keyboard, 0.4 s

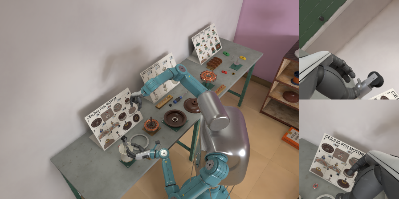R -135 1111 1063, -16 94 -30, -71 10 70, 31, tips 15 15 124, 15 79 125, 7 44 74. L -169 1267 860, -74 1 68, 68 -5 73, 22, tips 15 -28 124, 23 -66 126, 6 -66 125. Base. Camera 1488, -3 70 71, 100 4 0

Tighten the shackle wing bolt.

L> a15 f1 w13 i23 l21 x1 thumb 0 -1 0 index 0 3 0
